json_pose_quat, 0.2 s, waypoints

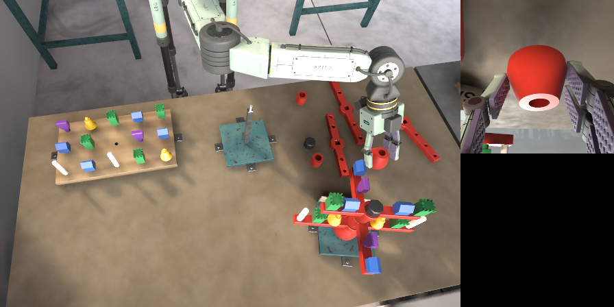R 816 427 56, 48 19 -86, -29 95 5, 56. Camera 1126 -23 776, -45 8 -89, 13 99 2
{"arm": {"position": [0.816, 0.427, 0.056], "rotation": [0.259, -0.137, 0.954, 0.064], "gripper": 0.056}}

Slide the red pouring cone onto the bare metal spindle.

{"arm": {"position": [0.800, 0.376, 0.091], "rotation": [0.256, -0.120, 0.957, 0.059], "gripper": 0.047}}
